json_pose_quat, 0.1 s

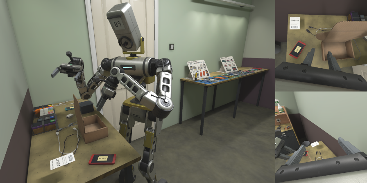R 423 -203 375, 81 51 -28, 57 -80 20, 110. L 382 -6 218, 40 -36 -84, -67 -74 0, 42. Base. Camera 892 573 523, -80 -52 -29, -53 85 -3
{"right": {"position": [0.423, -0.203, 0.375], "rotation": [0.104, -0.742, -0.302, -0.589], "gripper": 0.110}, "left": {"position": [0.382, -0.006, 0.218], "rotation": [0.103, 0.896, -0.345, 0.262], "gripper": 0.042}, "base": [0.000, 0.000, 0.000]}

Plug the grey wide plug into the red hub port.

{"left": {"position": [0.373, -0.026, 0.165], "rotation": [0.090, 0.912, -0.283, 0.284]}}
